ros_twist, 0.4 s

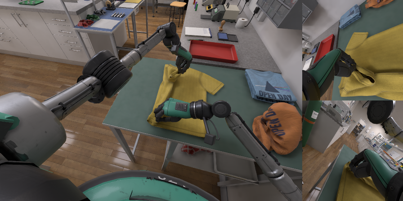R 333 49 942, 0 42 -91, 1 91 42, 0, tips 15 51 119, 21 56 125, 4 56 125, -12 51 121, -28 53 109. L 637 8 964, -2 6 -100, -35 94 6, 0, tips 16 -47 122, 20 -58 127, 4 -53 124, -12 -49 122, -28 -51 109. Base. Head 15 50. Camera 93 20 1384, 59 17 -79, 26 -97 -1

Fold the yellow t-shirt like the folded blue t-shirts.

right_twist: {linear: {x: 0.001, y: -0.020, z: -0.024}, angular: {x: 0.00, y: 0.00, z: 0.00}}
right_gripper: {position: 0.000}
right_thumb: {thumb_x: 0.000, thumb_y: 0.000, thumb_z: 0.000}
right_index: {index_x: 0.000, index_y: 0.000, index_z: 0.000}
right_middle: {middle_x: 0.000, middle_y: 0.000, middle_z: 0.000}
right_ring: {ring_x: 0.000, ring_y: 0.000, ring_z: 0.000}
right_little: {little_x: 0.000, little_y: 0.000, little_z: 0.000}
left_twist: {linear: {x: 0.001, y: -0.082, z: -0.037}, angular: {x: -0.08, y: -0.02, z: 0.06}}
left_gripper: {position: 0.000}
left_thumb: {thumb_x: 0.000, thumb_y: 0.000, thumb_z: 0.000}
left_index: {index_x: 0.000, index_y: 0.000, index_z: 0.000}
left_middle: {middle_x: 0.000, middle_y: 0.000, middle_z: 0.000}
left_ring: {ring_x: 0.000, ring_y: 0.000, ring_z: 0.000}
left_little: {little_x: 0.000, little_y: 0.000, little_z: 0.000}
cmd_vel: {linear: {x: 0.000, y: 0.000}, angular: {z: 0.000}}
head: {pan: 0.00, tilt: 0.00}
